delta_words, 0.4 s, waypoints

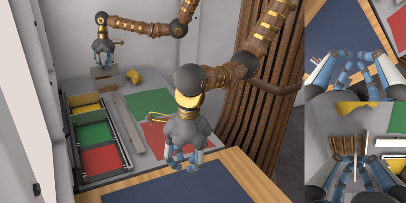R -300 662 1417, -8 100 -3, -41 -6 -91, 6, tips 0 -13 177, 12 2 178, 1 13 178, -11 -2 177. L 89 585 565, 0 100 0, -48 0 88, 28, tips 0 24 179, 23 0 179, 0 -23 178, -23 0 178. Base. Camera 794, -1 54 84, 100 2 0

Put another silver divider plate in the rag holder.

R right 8 up 28 near 86 tipaway 0 close 6t501517489i473494481m496474482r524507484 L near 1 tipaway 0t500500500i500500500m500500500r500500500 B500500500
